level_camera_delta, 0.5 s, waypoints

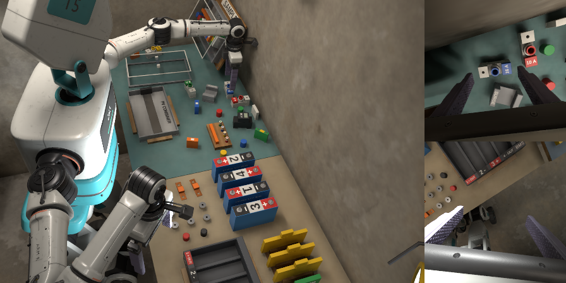R -94 919 467, 0 100 0, -40 0 -92, 128. L 140 1108 1351, 0 100 0, 17 0 -99, 90. Base. Camera 1187, 4 75 66, 100 -6 0

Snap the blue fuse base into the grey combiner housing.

R500500500 L500548501500500500500 B500500500
